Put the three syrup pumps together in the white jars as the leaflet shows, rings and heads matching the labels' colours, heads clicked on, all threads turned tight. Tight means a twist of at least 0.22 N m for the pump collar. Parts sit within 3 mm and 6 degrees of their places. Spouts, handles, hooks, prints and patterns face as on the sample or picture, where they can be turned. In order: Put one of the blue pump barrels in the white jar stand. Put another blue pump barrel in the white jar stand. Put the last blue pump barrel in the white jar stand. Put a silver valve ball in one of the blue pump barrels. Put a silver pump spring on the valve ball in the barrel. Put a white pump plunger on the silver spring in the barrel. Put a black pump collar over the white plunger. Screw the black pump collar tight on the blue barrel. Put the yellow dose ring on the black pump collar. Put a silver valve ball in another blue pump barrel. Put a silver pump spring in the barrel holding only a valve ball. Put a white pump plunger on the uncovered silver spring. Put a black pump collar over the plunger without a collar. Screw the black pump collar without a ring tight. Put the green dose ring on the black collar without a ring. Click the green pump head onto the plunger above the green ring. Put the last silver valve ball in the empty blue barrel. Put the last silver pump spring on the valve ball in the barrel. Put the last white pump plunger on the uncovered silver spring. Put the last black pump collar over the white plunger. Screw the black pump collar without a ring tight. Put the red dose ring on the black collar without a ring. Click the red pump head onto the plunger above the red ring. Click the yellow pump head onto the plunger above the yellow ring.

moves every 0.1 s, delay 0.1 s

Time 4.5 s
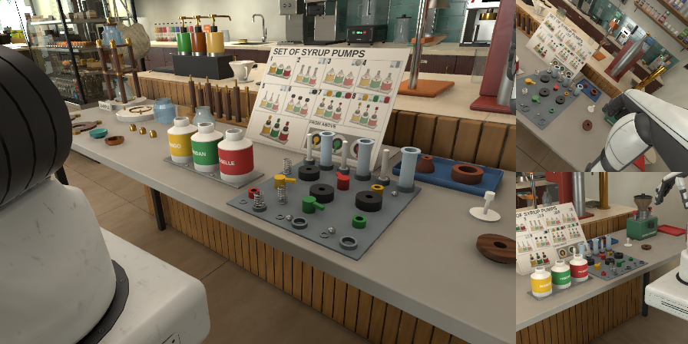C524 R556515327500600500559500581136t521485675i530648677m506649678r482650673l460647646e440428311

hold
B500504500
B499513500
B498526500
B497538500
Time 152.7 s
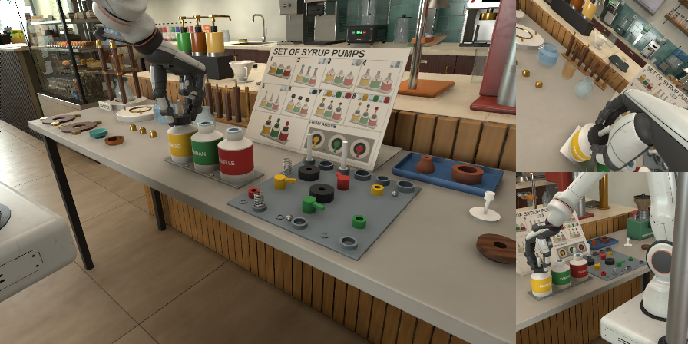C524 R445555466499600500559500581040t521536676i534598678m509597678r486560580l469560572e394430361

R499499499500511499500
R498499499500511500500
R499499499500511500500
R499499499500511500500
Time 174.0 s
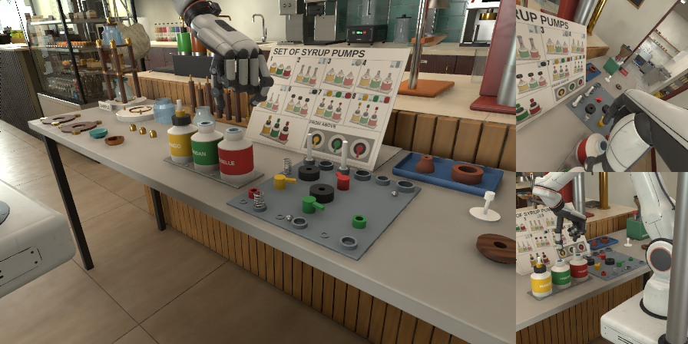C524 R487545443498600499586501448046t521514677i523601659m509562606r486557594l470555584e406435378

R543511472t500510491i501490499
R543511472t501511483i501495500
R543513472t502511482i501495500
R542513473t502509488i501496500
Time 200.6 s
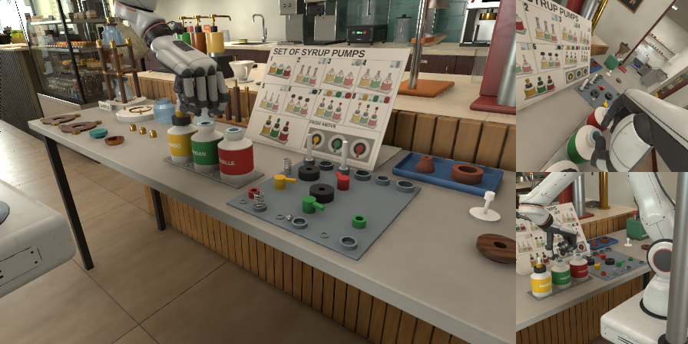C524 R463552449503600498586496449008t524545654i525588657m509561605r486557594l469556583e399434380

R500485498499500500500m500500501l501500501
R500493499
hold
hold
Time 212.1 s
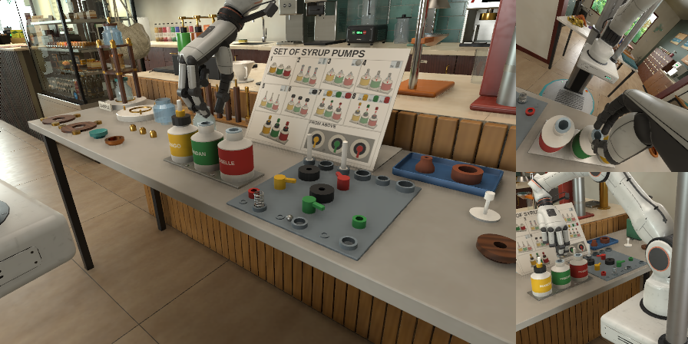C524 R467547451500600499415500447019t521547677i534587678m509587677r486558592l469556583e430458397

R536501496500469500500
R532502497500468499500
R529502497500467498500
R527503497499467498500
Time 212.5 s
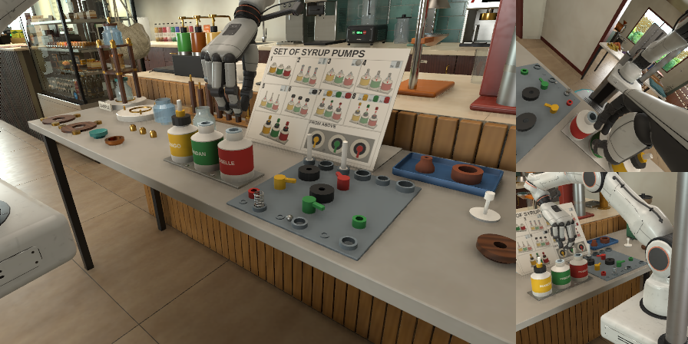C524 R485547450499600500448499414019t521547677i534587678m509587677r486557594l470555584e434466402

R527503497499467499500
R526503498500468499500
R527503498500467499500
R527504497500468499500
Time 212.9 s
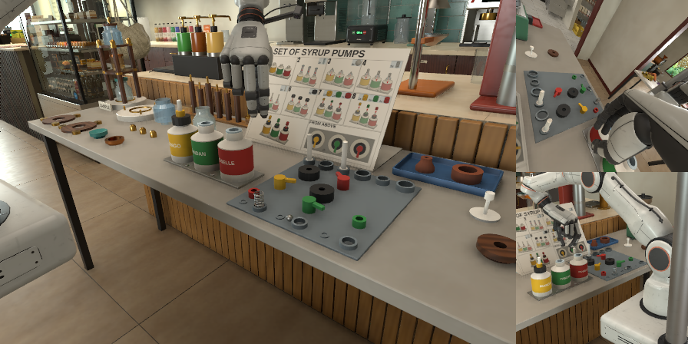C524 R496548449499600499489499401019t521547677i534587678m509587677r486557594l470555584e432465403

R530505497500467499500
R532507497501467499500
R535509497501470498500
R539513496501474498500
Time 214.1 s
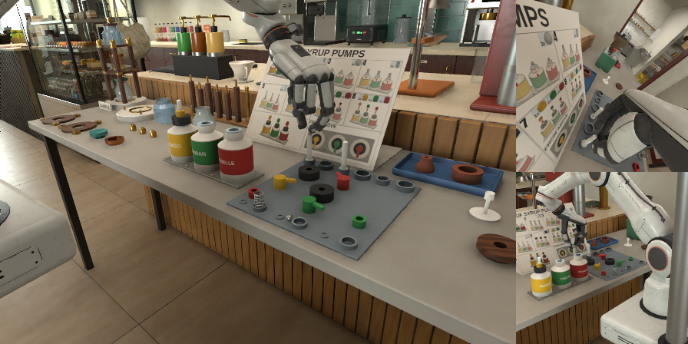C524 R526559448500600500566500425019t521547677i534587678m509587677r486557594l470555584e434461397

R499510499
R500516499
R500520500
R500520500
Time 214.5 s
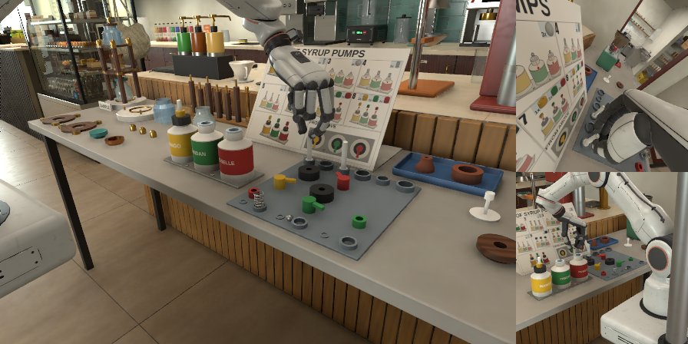C524 R526563448500600500566500425019t521547677i534587678m509587677r486557594l470555584e435462398

R499518499
R500511499500499499500
hold
hold
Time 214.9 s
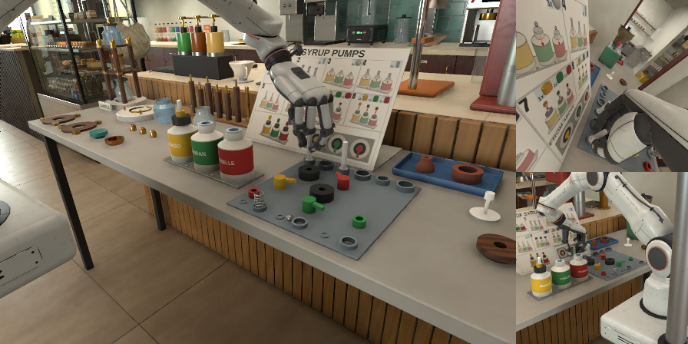C524 R526571448500600500566499425019t521547677i534587678m509587677r486557594l470555584e436465400

R499499499
Rt500505500i500494500m500496501
hold
Rt500505500i499493499m500495500
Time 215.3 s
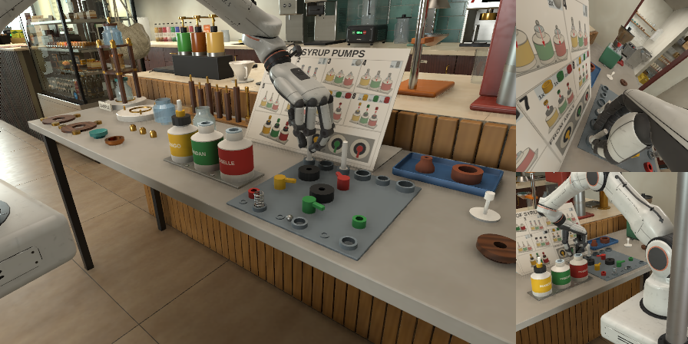C524 R526571448501600500567499425017t521547677i534586679m509586678r486557594l470555584e436465400

Rt500505500i499493500m500494500
Rt500505500i500494500m500494500
Rt500505500i500494500m500494500
Rt500503499i500498499m500499499
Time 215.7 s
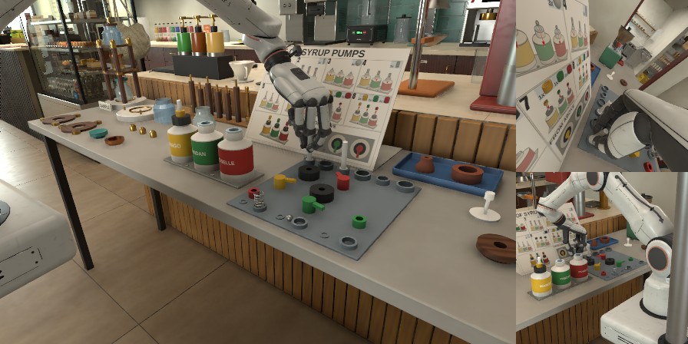C524 R526571448501600500567499425003t521553677i534577679m509579679r486557594l470555584e436465400

Rt501507497i499498498m499498497r500500498l500500498
Rt501509496i499498498m499497497r500500496l501500496
Rt501507497i499497499r500500496l501501496
R499495499i499496499m500496499r500500496l501501496
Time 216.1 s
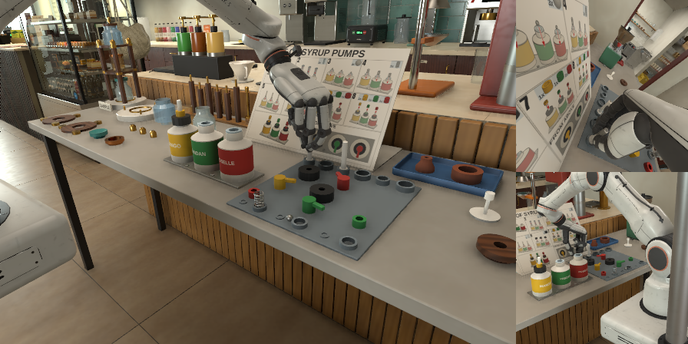C524 R526571448501600500567499425001t521555676i534576678m509578677r486557591l470555582e436465400

R499487500500501501500t501506499i499495499r500500496l501501496
R497479500r500501496
R494474500500499500500r500501496l500501497
R485470500500496500500r500501496l500501497
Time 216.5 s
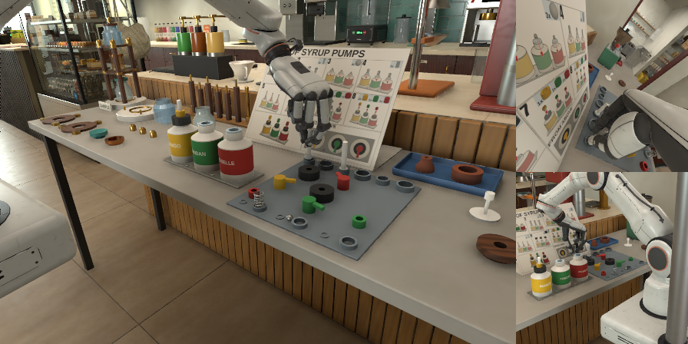C524 R525566448500600500566500425000t521555676i534575678m509578678r486557586l470557577e435463399

R471467501500493500500
R461467503500489500500r499501497l500501497
R457471503500485500500
R457477502500483500500r499502498l500501498
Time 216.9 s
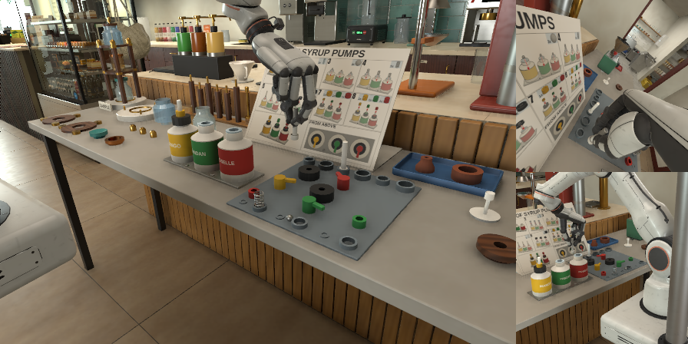C524 R514553449500600500574500432000t521555677i534575678m509578678r486558582l470558574e425451393

R458481502500482501500
R459483502500483501500
R459485503500483501500r500502499
R457486503500483501500
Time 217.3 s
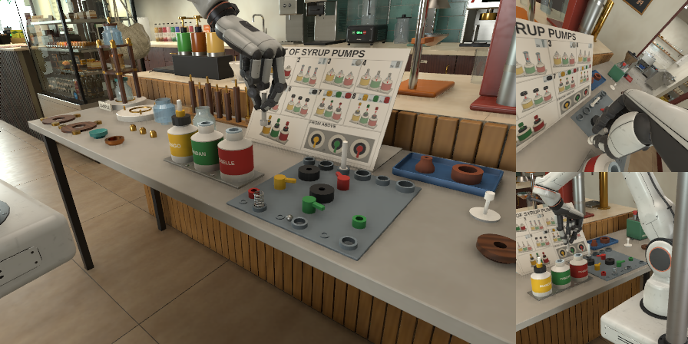C524 R498545449501600500588499452000t521555677i534575678m509578678r486560580l469559572e411438381

R453487502500483501500
R451489502500486501500
R450493503500490501500
R459498503500494501500
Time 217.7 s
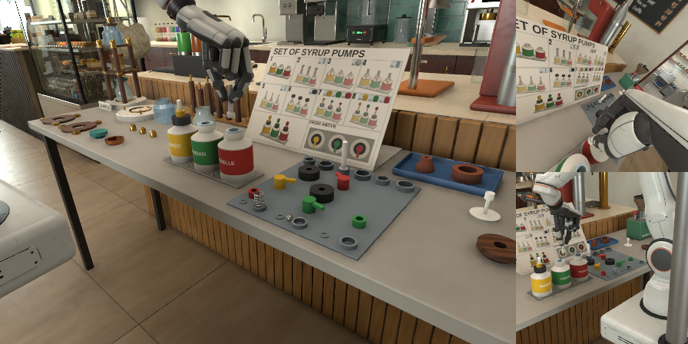C524 R476539450501600500597499478000t521555677i534575678m509578678r486561580l469559572e398430369

R474505501
R487507500
R496503500500500501500
hold
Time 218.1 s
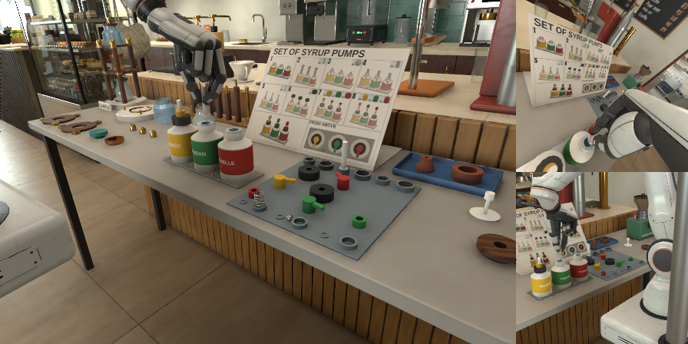C524 R463540450501600500599499483000t521555677i534575678m509578678r486561580l469559572e394429365

R501499499500500501500
hold
hold
hold
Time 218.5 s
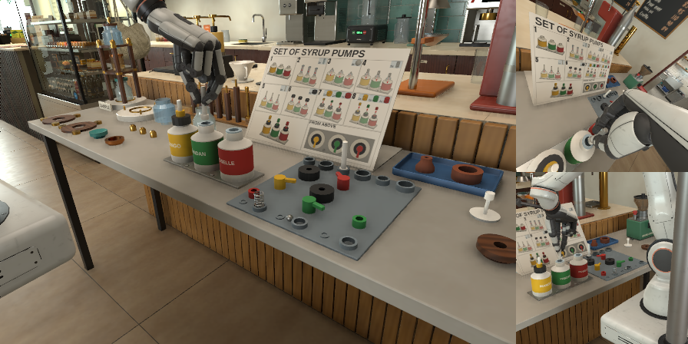C524 R463540450500600500599500483000t521555677i534575678m509578678r486561580l469559572e394429366

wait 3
R500500499
R500502499500500499500
R499503499501500498500
R499502500
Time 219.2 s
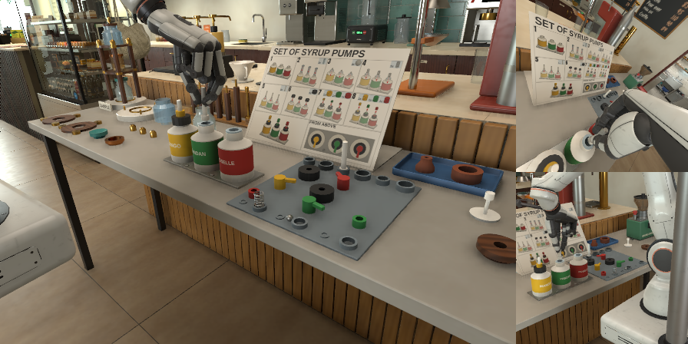C524 R463541451501600500599499483000t521555677i534575678m509578678r486561580l469559572e394429366

R499501499501500499500
R499502499501500498500
R499503499
R500504499t500507498
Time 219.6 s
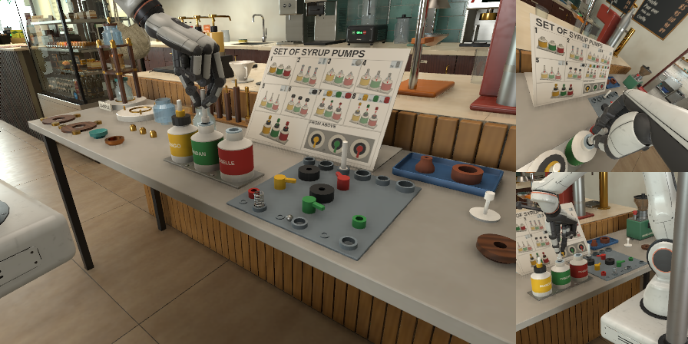C524 R463542451503600501599497483000t521555677i534575678m509578678r486561580l469559572e394429366

R500505499
R500505499
R500505499
R500505498
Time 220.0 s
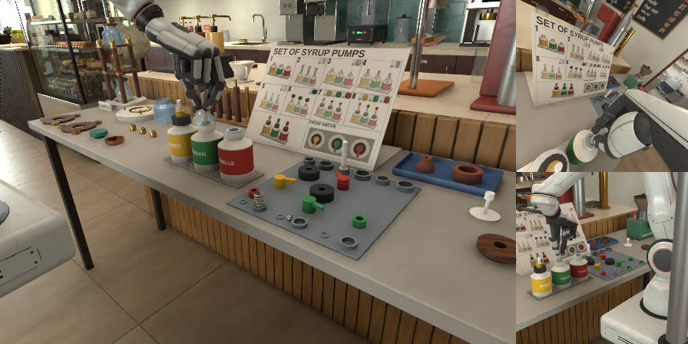C524 R462544451504600502599497483000t521555677i534575678m509578678r486561580l469559572e394429367

R500506498
R500506499
R500506499
R500506499
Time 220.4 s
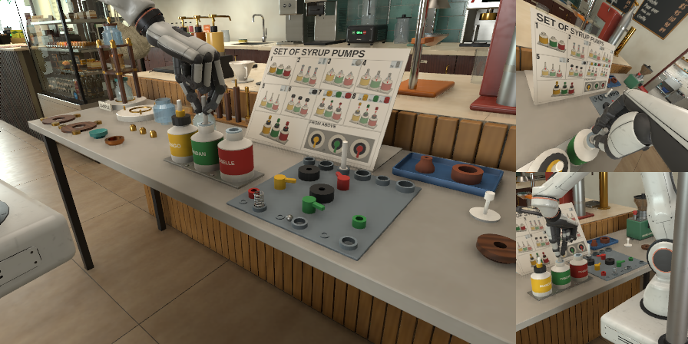C524 R463546451504600502599497483000t521555677i534575678m509578678r486561580l469559572e395430368

R500507499
R500507499
R499507498
R499507498
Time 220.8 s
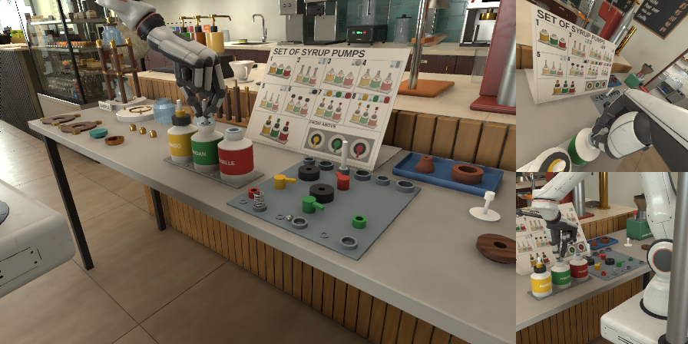C524 R463548451504600502599497483000t521555677i534575678m509578678r486561580l469559572e395430369

R500506499
R500506499
R500505499
hold
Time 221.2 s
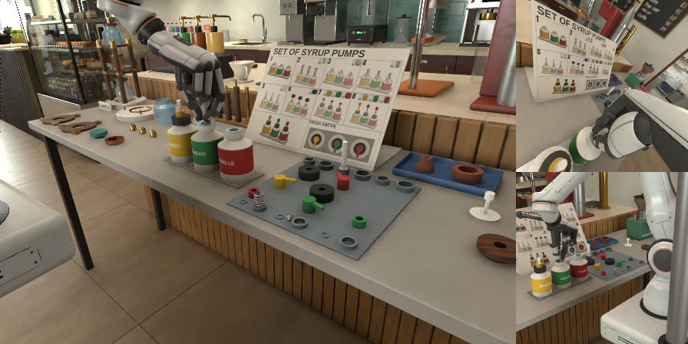C524 R462551451504600502599497483000t521555677i534575678m509578678r486561580l469559572e395430370

hold
hold
R500499499
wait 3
Rt501504499i499497499m500498500
Rt500501500i500499500m500499500
Rt500499500i500501500m500501500
Rt500499500i500502500m500502500
Rt500498500i500503500m500503500
Rt500497500i500503500m500503500
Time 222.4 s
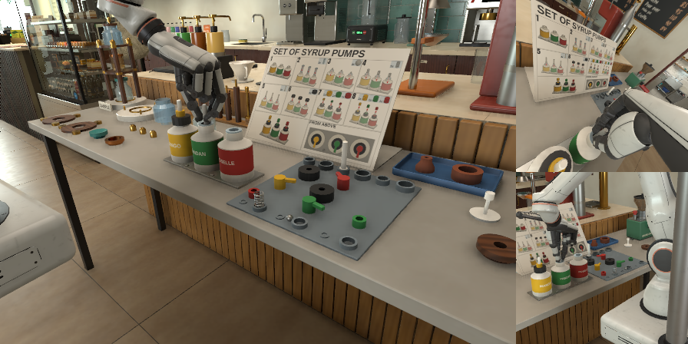C524 R462551451504600502599497483003t521554677i534576678m509579678r486561580l469559572e396430370

Rt500493500i500510500m500507500r500498503l501498503
Rt501495500i500508500m500505500r501496505l500498504
Ri500505500r501497509l500498508
Rr500500506
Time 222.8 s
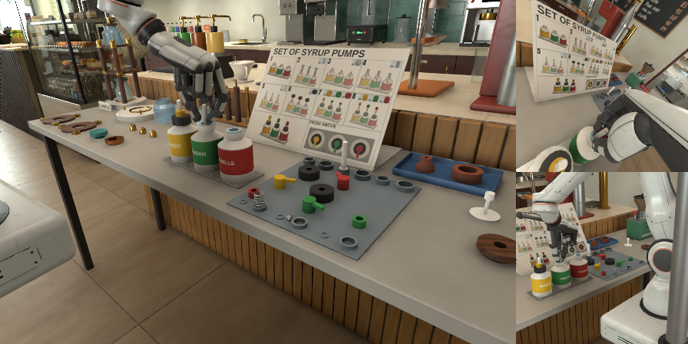C524 R463551451504600502599497483014t521549677i534583678m509585678r486560582l469558574e396430370

R500496499t500497500i500503500m500503500r499499504
R500488499t500491500i500508500m500508500r499500503l501500502
R500480499t500486500i500513500m500513500l501500502
R500473499t500484500i500516500m500516500r500500503l501500502
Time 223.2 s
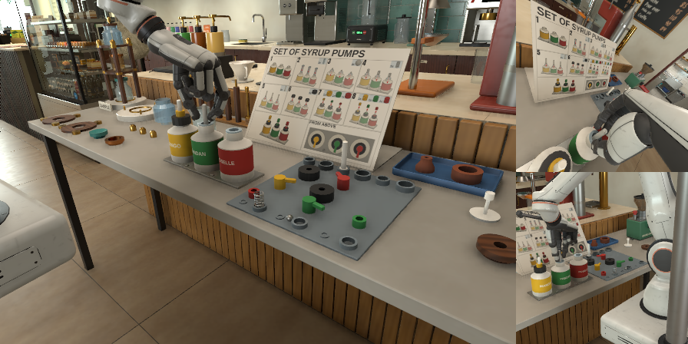C524 R463550451504600502599497483020t521546677i534588678m509588678r486558589l469556581e395430369

R502471497t500488500r500500503l500500502
R508475492500499500500
R516483486500496500500r500500501l500499502
R527492477500489500500l501499501
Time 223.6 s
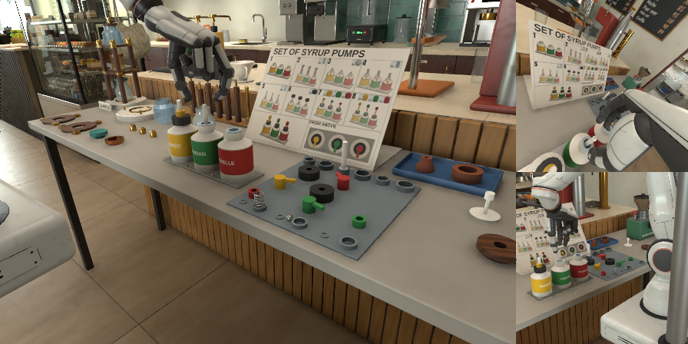C524 R463538450504600502599497484055t521528677i534605678m509605678r486558593l469556583e393428363

R535500471500482500500
R537506468500476500500
R533509471500474500500
R523508478500479500500
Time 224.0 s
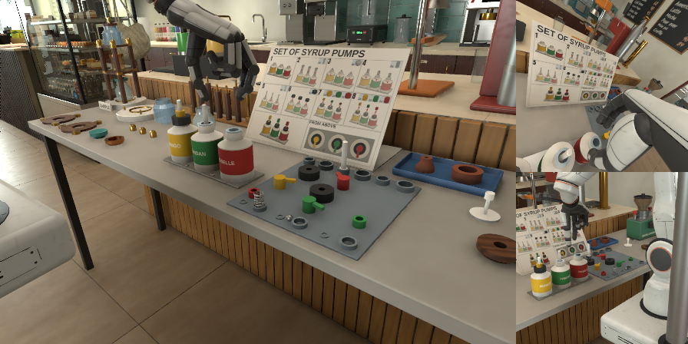C524 R478537439502600502599498510057t521527677i534605678m509606678r486557594l470555584e392427354

R517507484500482499500
R515506487500484499500
R513505488500486499500
R511504490501488499500
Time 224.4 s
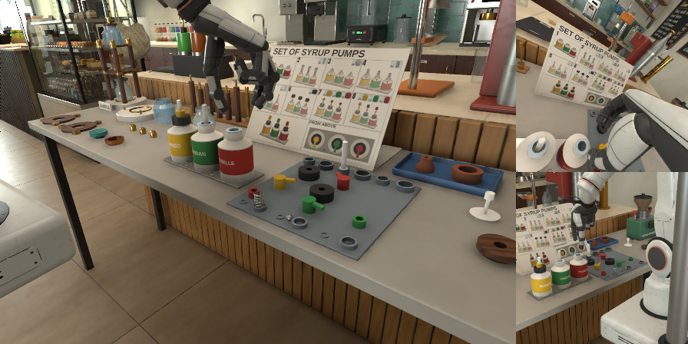C524 R487541432501600502592499539057t521527677i534605678m509606678r486557594l470555584e392427351

R510504491501490500500
R509504491500490500500
R509504492500490500500
R509504492500490500500
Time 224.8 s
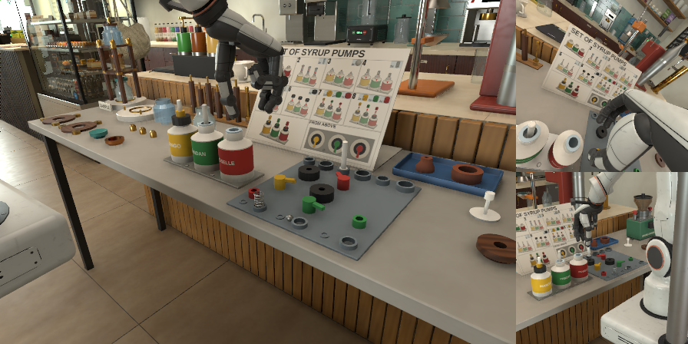C524 R491542429500600502585499552057t521527677i534605678m509606678r486557594l470555584e394427352

R509504492500489500500
R509505491500488500500
R509505492500488499500
R509505492500488499500
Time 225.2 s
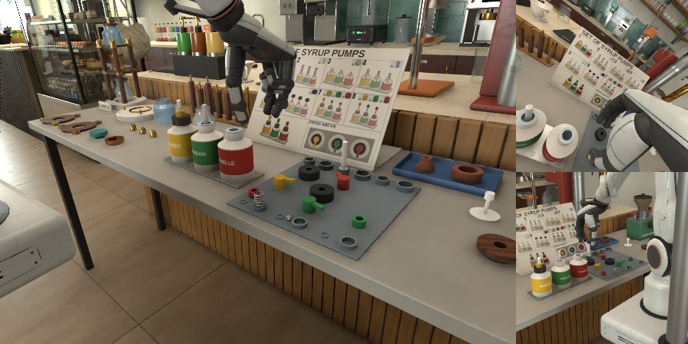C524 R496545425500600502574499567057t521527677i534605678m509606678r486557594l470555584e399428353

R509504492500488500500
R511506490500486500500
R515509487500482500500
R518511484500479500500
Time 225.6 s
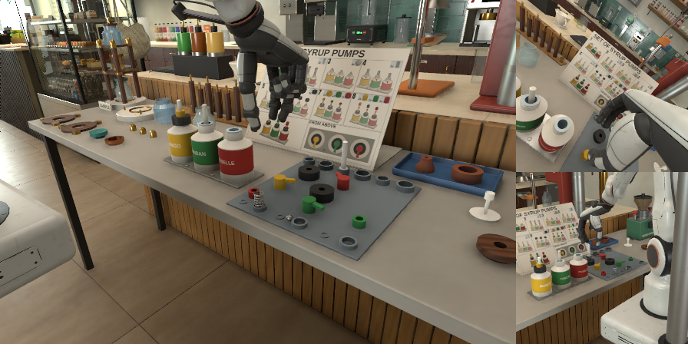C524 R500547422500600501559499581057t521527677i534605678m509606678r486557594l470555584e405429354

R522514481500475500500
R526518478499471500500
R529524475499471500500
R531527474500473500500
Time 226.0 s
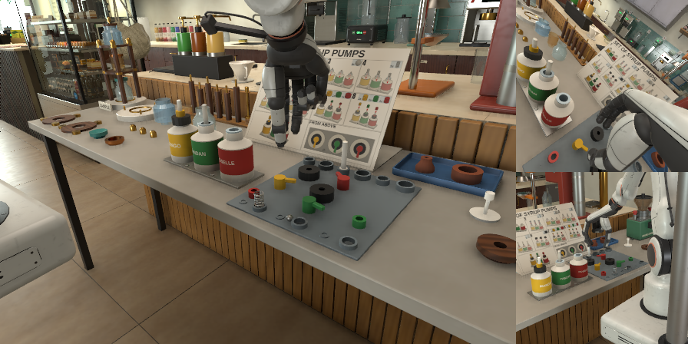C524 R510553414500600501525500597057t521527677i534605678m509606678r486557594l470555584e423435356

R529530475500479500500
R526532477499486500500
R517528484499492500500
R508520492
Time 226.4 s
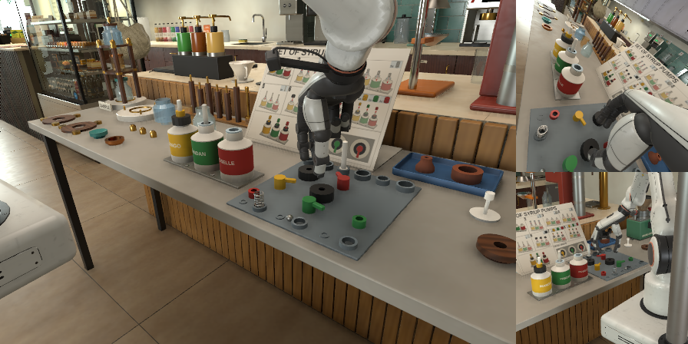C524 R524566404499600500493500600057t521527677i534605678m509606678r486557594l470555584e444449356

R502510497
R500503499
R499499500
hold
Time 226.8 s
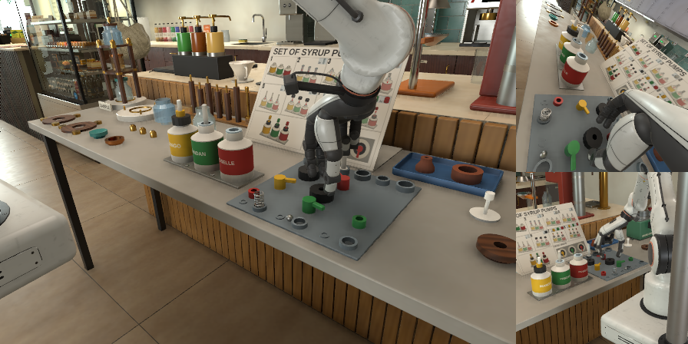C524 R526573402499600500490500600057t521527677i534605678m509606678r486557594l470555584e449453356

hold
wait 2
R498498500
hold
hold
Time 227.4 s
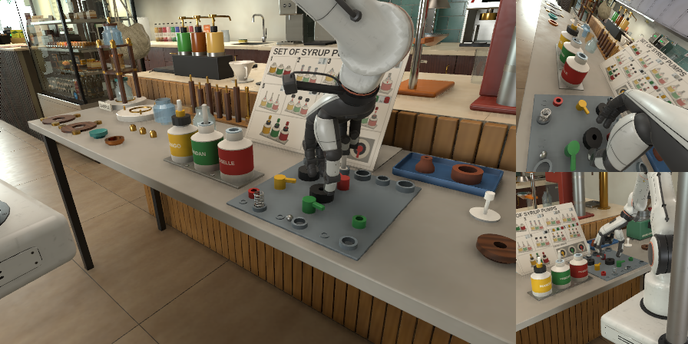C524 R526572402499600500491500600057t521527677i534605678m509606678r486557594l470555584e449453356

hold
R498507501
R498514501501499499500
R498516500
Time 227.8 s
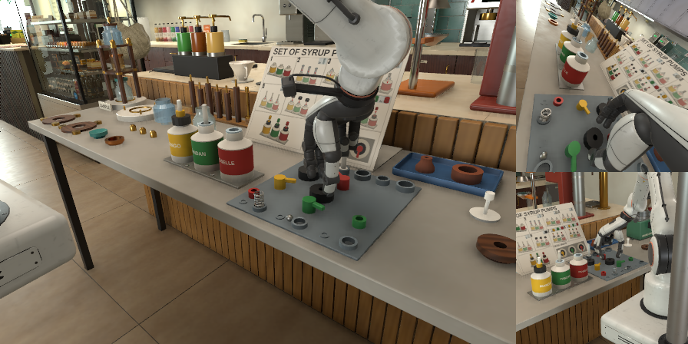C524 R526574403499600500490500600057t521527677i534605678m509606678r486557594l470555584e449453356

R499513500
R499507500
hold
hold
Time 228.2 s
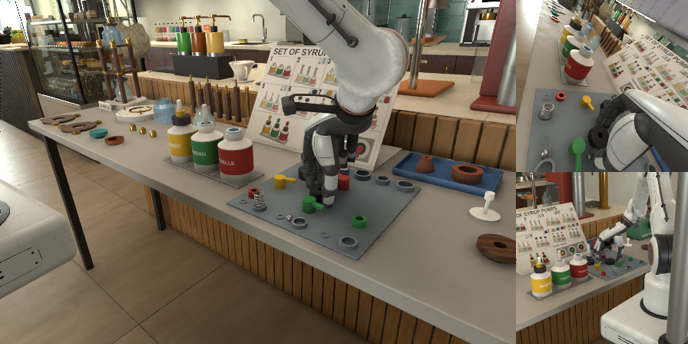C524 R526579403500600501490499599057t521527677i534605678m509606678r486557594l470555584e451456356

Rt500506500i500494500m500494500
hold
Rt500506500i500494500m500494500
Rt500505500i500494500m500494500
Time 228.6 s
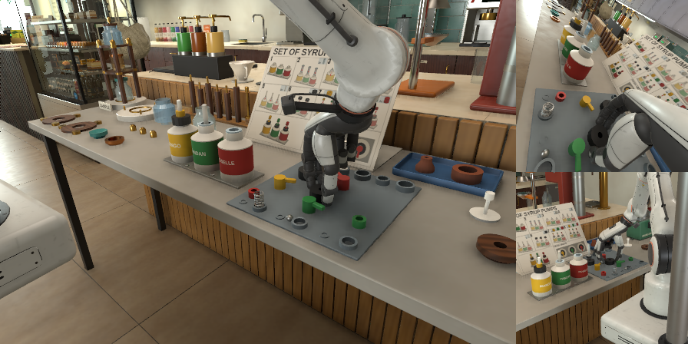C524 R526579403500600501490499599048t521531677i534601678m509601678r486557594l470555584e451456356

Rt500504500i500494500m500494500
Rt500501499i500498499m500499499
Rt500507498i499498499m500498498r500500499l500500499
Rt501514497i499496499m500495498r500500496l501500496
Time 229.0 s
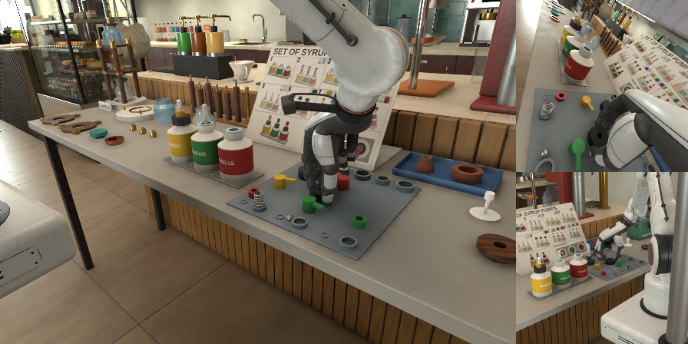C524 R526579403500600501490499599043t521532677i534596678m509597678r486557594l470555584e451455356

Rt501517497i499493499m500493498
Rt501515497i499492498r500500496l501501496
R498494500i499491498m500492498r500500496l501501496
R497486501r500500496
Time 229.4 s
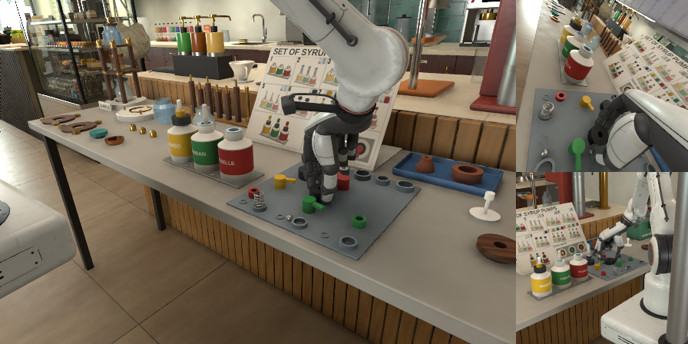C524 R526579403500600501490499599040t522535676i534597678m509598678r486557589l470556580e451456356

R491475506499499501500r500501496l500501497
R482467514499496501500r500501496l500501497
R475463521500491500500
R470464525500486500500r499501496l500501497
